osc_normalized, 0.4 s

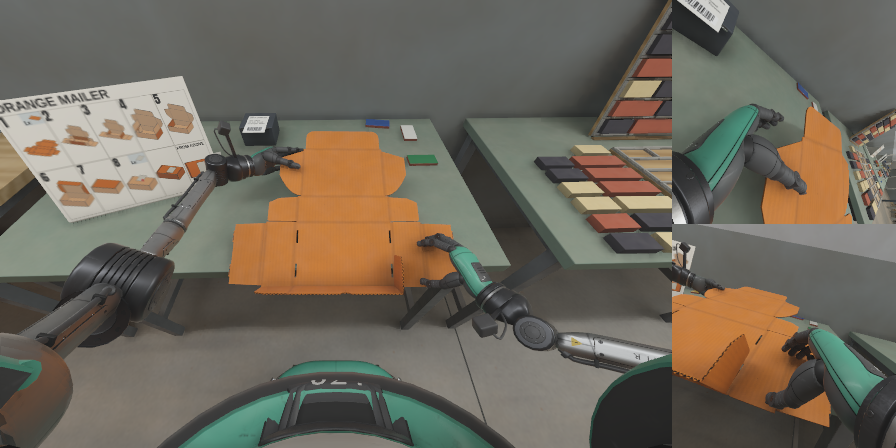R 363 -209 865, 44 50 -75, 87 -1 50, 73, tips 15 3 124, 21 91 126, 4 91 126, -12 92 122, -28 93 108. L 671 111 932, -1 -99 -12, -96 -3 29, 96, tips 15 13 123, 21 -105 124, 4 -106 125, -13 -107 122, -28 -104 102. Base. Head 0 48. Camera 111 1 1340, 61 0 -79, 0 -100 0

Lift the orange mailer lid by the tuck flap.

[0.016, -0.002, -0.014, 0.016, 0.050, 0.008, -0.58, 0.000, 0.000, 0.000, 0.000, 0.000, 0.000, 0.000, 0.000, 0.000, 0.000, 0.000, 0.000, 0.000, 0.000, 0.000, -0.009, -0.250, 0.050, -0.042, -0.028, 0.000, -1.00, 0.000, 0.000, 0.000, 0.000, 0.000, 0.000, 0.000, 0.000, 0.000, 0.000, 0.000, 0.000, 0.000, 0.000, 0.000, 0.000, 0.000, -0.001, 0.000, 0.000]
